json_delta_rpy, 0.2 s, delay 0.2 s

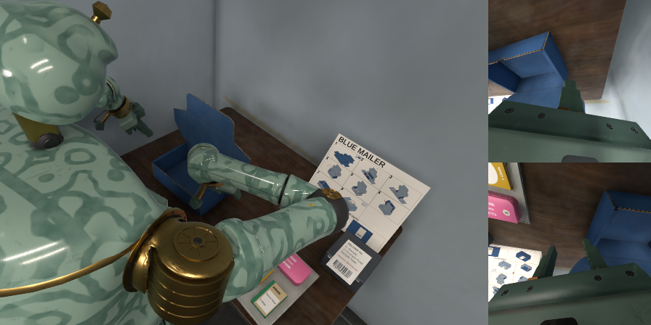R 433 -94 853, 42 -10 -90, -12 98 -16, 51. L 483 258 879, 41 -25 -87, 64 76 8, 0. Base. Camera -45 -363 1532, 64 31 -71, 50 -86 8

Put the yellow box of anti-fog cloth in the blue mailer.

{"right": {"position": {"x": -19.5, "y": -33.9, "z": -12.8}, "rotation": {"roll": -0.2, "pitch": 5.2, "yaw": 16.1}, "grip": 0.58}}
